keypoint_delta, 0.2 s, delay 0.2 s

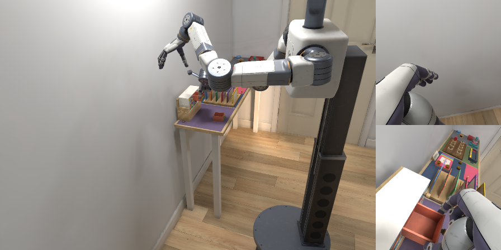R 31 863 1762, -26 96 12, 40 0 91, 33, tips 15 14 124, 15 78 126, 6 45 62, -10 43 56, -22 42 51. L -100 497 1351, 0 100 0, 99 0 -14, 96, tips 15 12 123, 21 -106 124, 4 -106 125, -13 -107 122, -28 -104 102. Camera 1020, -4 53 85, 100 7 0

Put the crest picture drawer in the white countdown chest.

R470501513507499515495499486t501518497i502482497m500500500r500500500l501499500 L500500500
